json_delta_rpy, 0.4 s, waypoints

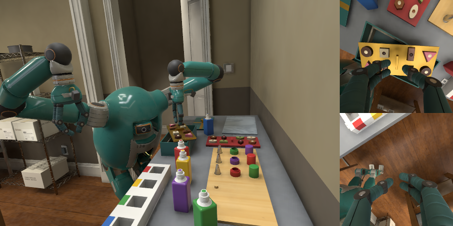R 332 -410 196, 0 0 -100, 11 -99 0, 12, tips 0 -15 145, 12 14 146, -12 14 147. L 376 27 122, -4 2 -100, 82 -56 -4, 24, tips 0 21 146, 12 -20 146, -12 -20 147. Base. Camera 1017 -602 378, -72 65 -23, 68 73 -9

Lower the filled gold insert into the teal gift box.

{"right": {"position": {"x": 0.0, "y": 0.0, "z": 0.1}, "thumb": {"thumb_x": 0.0, "thumb_y": -0.1, "thumb_z": 0.0}, "index": {"index_x": 0.0, "index_y": 0.1, "index_z": 0.0}, "middle": {"middle_x": 0.0, "middle_y": 0.2, "middle_z": 0.1}}, "left": {"position": {"x": -0.9, "y": -0.2, "z": -14.5}, "rotation": {"roll": 0.0, "pitch": 0.0, "yaw": 0.1}, "grip": 0.11, "thumb": {"thumb_x": 0.0, "thumb_y": -6.0, "thumb_z": -1.0}, "index": {"index_x": 0.0, "index_y": 5.0, "index_z": 0.0}, "middle": {"middle_x": 0.0, "middle_y": 5.0, "middle_z": -1.0}}, "base": {"forward": 0.1, "left": -0.1, "turn_left": 0.0}}
